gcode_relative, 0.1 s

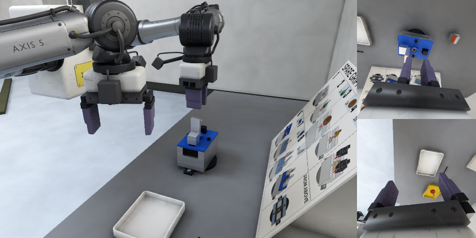R 430 -341 195, 0 0 -100, 94 34 0, 94. L 494 -111 172, 0 0 -100, 3 100 0, 24. Base. Camera 701 -684 390, -38 83 -40, 91 41 -2

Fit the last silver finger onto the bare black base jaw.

T2 G91 G1 X-6.7 Y21.7 Z-0.3
